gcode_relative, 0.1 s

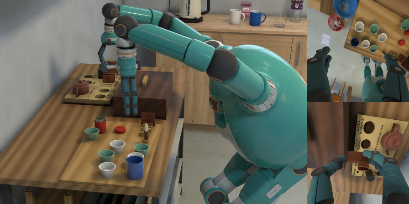R 504 -430 161, 0 1 -100, 98 -18 0, 43, tips 0 -35 145, 12 19 145, -12 32 147. L 547 275 273, 0 0 -100, 0 -100 0, 126, tips 0 75 145, 12 -74 147, -12 -74 147. Base. Camera 763 1675 876, -19 -90 -39, -98 21 0

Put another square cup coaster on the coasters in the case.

T1 G91 G1 X4.6 Y-20.4 Z-8.6 A0.0 B0.0 C0.0 S28.5
